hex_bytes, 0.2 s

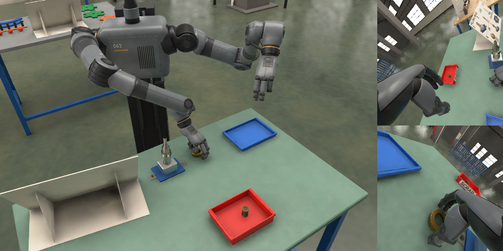R 13 942 1010, 0 100 0, 69 0 -73, 70, tips 16 3 124, 27 90 124, 6 90 125, -13 40 66. L 247 616 969, 1 100 -1, 28 0 96, 44, tips 17 -16 124, 26 -77 125, 6 -77 124, -13 -40 67. Base. Camera 960, -2 62 79, 100 3 0

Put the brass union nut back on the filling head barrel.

8008008008008008004778058158018017E58008007EC80080080080080080080080080080089F800800800800800800800800800800800800800800800
